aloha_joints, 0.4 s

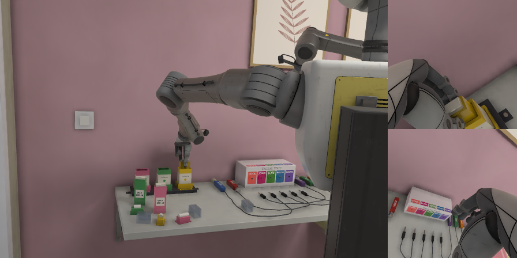R joints 100 29 -63 86 -114 94 -105, 611 93 455, 0 0 -100, 100 0 0, 104, tips 9 -10 133, 25 112 135, 7 113 135, -11 113 131. L joints 70 64 -103 70 59 -31 75, 774 535 131, 0 -2 -100, -91 -41 1, 19, tips 15 -30 134, 26 -65 136, 7 -65 135, -11 -47 60. Torso joints 900. Camera -765 304 563, 98 12 -17, 13 -99 5
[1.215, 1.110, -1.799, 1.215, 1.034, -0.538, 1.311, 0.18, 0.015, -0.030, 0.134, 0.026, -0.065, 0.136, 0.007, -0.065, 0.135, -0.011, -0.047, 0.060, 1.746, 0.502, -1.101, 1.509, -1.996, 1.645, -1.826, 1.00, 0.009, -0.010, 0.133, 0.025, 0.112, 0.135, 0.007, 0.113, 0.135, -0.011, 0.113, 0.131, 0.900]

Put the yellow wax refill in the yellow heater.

[1.209, 1.099, -1.804, 1.200, 1.029, -0.527, 1.318, 0.04, 0.014, -0.053, 0.127, 0.023, -0.052, 0.131, 0.006, -0.055, 0.131, -0.011, -0.047, 0.060, 1.747, 0.499, -1.101, 1.504, -1.996, 1.644, -1.829, 1.00, 0.009, -0.010, 0.133, 0.025, 0.112, 0.135, 0.007, 0.113, 0.135, -0.011, 0.113, 0.131, 0.900]
